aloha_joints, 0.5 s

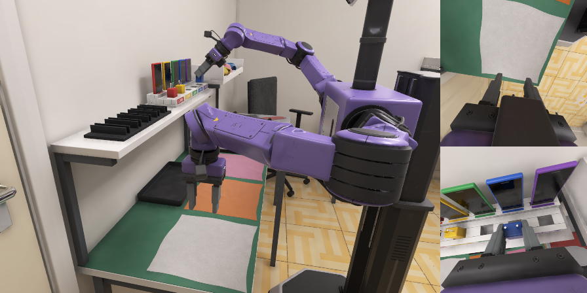R joints 145 50 57 95 73 76 21, 623 -275 1140, 70 -1 -71, -1 -100 0, 35. L joints 118 71 63 115 -49 -104 -17, 454 315 882, 1 0 -100, -100 2 -1, 48. Torso joints 646. Base. Camera 310 873 1254, 18 -92 -35, -98 -19 2
[2.063, 1.241, 1.107, 1.999, -0.864, -1.823, -0.298, 0.51, 2.529, 0.876, 0.986, 1.659, 1.275, 1.327, 0.365, 0.38, 0.646, 0.000, 0.000, 0.000]

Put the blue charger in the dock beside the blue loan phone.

[2.063, 1.242, 1.108, 2.000, -0.863, -1.823, -0.299, 0.51, 2.458, 0.836, 0.990, 1.589, 1.277, 1.262, 0.376, 0.27, 0.646, 0.000, 0.000, 0.000]
